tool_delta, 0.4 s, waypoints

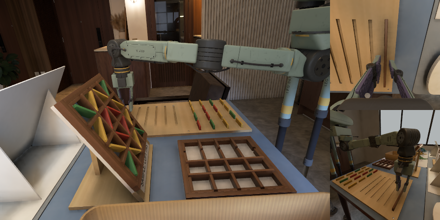R -184 304 805, 0 100 0, -100 0 -4, 21. Base. Camera 354, -2 38 92, 100 5 0

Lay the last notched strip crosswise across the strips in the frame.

R500501524500500502500 B500500500
